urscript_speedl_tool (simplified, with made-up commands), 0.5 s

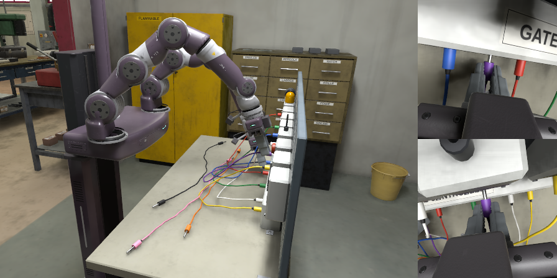R 199 386 942, 37 92 -11, -28 0 -96, 13. L 242 540 1153, 30 89 -35, -27 -28 -92, 12. Base. Camera 591, 1 35 94, 100 -2 0

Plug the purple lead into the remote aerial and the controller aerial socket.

right: speedl(in_tool([0.012, 0.000, 0.003, 0.01, 0.02, 0.01]), a=5)
right: rq_move(255)
left: speedl(in_tool([0.012, -0.001, 0.003, -0.01, 0.01, 0.01]), a=5)
left: rq_move(255)
set_base([0.000, 0.000, 0.000])
